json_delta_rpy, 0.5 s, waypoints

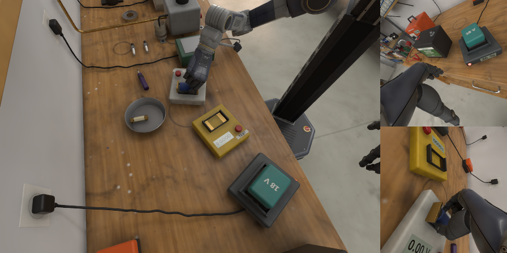R 467 -480 57, 18 -40 -90, 91 42 0, 15, tips 15 27 124, 14 69 125, 7 45 63, -10 43 56, -22 42 51. L 497 56 172, 0 0 -100, -100 0 0, 96, tips 15 12 123, 21 -106 124, 4 -106 125, -13 -107 122, -28 -104 102. Camera 873 -252 627, -39 -23 -89, -49 87 -1

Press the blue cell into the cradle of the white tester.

{"right": {"position": {"x": 1.0, "y": -0.3, "z": 10.5}, "rotation": {"roll": 0.1, "pitch": 0.0, "yaw": 0.0}, "grip": 0.22, "thumb": {"thumb_x": -0.1, "thumb_y": -6.1, "thumb_z": 0.0}, "index": {"index_x": 1.1, "index_y": 2.5, "index_z": 0.0}, "middle": {"middle_x": 0.0, "middle_y": -1.0, "middle_z": 4.0}, "ring": {"ring_x": 0.0, "ring_y": -2.0, "ring_z": 4.0}, "little": {"little_x": 0.0, "little_y": -1.0, "little_z": 3.0}}, "left": {"position": {"x": -0.5, "y": -0.1, "z": 0.5}, "rotation": {"roll": -0.1, "pitch": -0.1, "yaw": 0.0}}}
